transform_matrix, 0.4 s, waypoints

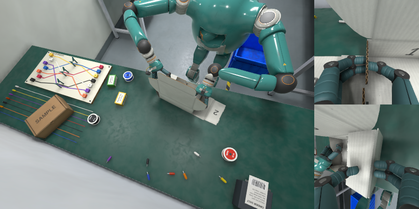R 535 -114 70, 20 60 -77, 15 -80 -58, 30, tips 0 -24 129, 12 23 130, -12 23 131. L 587 113 26, 81 -2 -59, -3 -100 -1, 0, tips 0 8 128, 12 -8 130, -12 -7 132. Base. Camera 913 165 824, -28 -30 -91, -52 85 -12
right matrix: 0.969 0.152 0.195 0.535 0.004 -0.798 0.603 -0.114 0.248 -0.584 -0.773 0.070; gripper: 0.030; thumb: 0.000 -0.024 0.129; index: 0.012 0.023 0.130; middle: -0.012 0.023 0.131
left matrix: 0.587 -0.026 0.809 0.587 -0.021 -1.000 -0.017 0.113 0.810 -0.007 -0.587 0.026; gripper: 0.000; thumb: 0.000 0.008 0.128; index: 0.012 -0.008 0.130; middle: -0.012 -0.007 0.132
base: 0.000 0.000 0.000

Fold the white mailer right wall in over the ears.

right matrix: 0.968 0.079 0.239 0.539 0.001 -0.950 0.312 -0.103 0.252 -0.302 -0.919 0.049; gripper: 0.029; index: 0.012 0.023 0.131; middle: -0.012 0.022 0.130
left matrix: 0.566 -0.028 0.824 0.588 -0.027 -1.000 -0.015 0.113 0.824 -0.014 -0.566 0.016; thumb: 0.000 -0.007 0.118; index: 0.012 0.006 0.122; middle: -0.012 0.009 0.121
